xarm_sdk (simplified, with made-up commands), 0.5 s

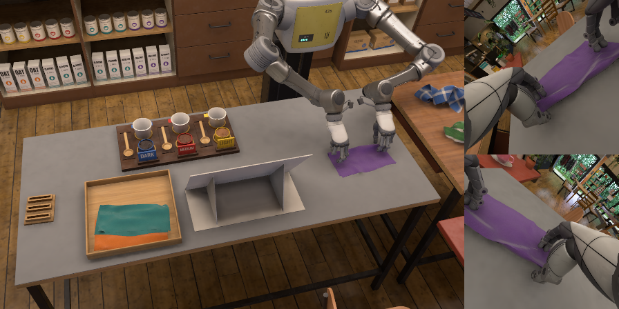R 676 -92 841, 0 0 -100, 100 -2 0, 54, tips 13 16 134, 26 86 135, 7 86 135, -11 43 72. L 673 98 839, 10 -1 -99, -99 7 -10, 35, tips 14 -25 134, 25 -76 135, 7 -76 135, -11 -43 72. Base. Camera 1786 -899 2231, -64 21 -74, 27 96 3
right.set_servo_cartesian([676.1, -92.2, 840.9, 179.7, 0.1, 89.0])
right.set_gripper_position(440)
right.move_thumb(12.9, 16.2, 133.9)
right.move_index(25.6, 86.0, 135.3)
right.move_middle(7.1, 86.1, 135.4)
right.move_ring(-10.7, 43.1, 71.6)
left.set_servo_cartesian([672.8, 98.3, 839.4, -174.2, 0.1, -93.9])
left.set_gripper_position(289)
left.move_thumb(14.4, -24.9, 133.8)
left.move_index(25.5, -76.1, 135.1)
left.move_middle(6.9, -76.5, 135.0)
left.move_ring(-10.9, -43.4, 71.8)
base.move(0.0, 0.0, 0.0)

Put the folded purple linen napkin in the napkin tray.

right.set_servo_cartesian([673.4, -92.5, 841.3, 177.3, 0.0, 89.0])
right.set_gripper_position(248)
right.move_thumb(14.7, 27.5, 133.9)
right.move_index(25.6, 73.5, 135.3)
right.move_middle(7.1, 76.1, 135.4)
right.move_ring(-10.7, 42.9, 70.8)
left.set_servo_cartesian([672.7, 98.2, 839.4, -174.2, 0.1, -93.9])
left.move_thumb(14.6, -24.9, 133.7)
left.move_index(25.9, -76.4, 136.0)
left.move_middle(6.2, -76.5, 135.0)
left.move_ring(-10.9, -44.1, 71.3)
base.move(-0.1, 0.0, 0.0)
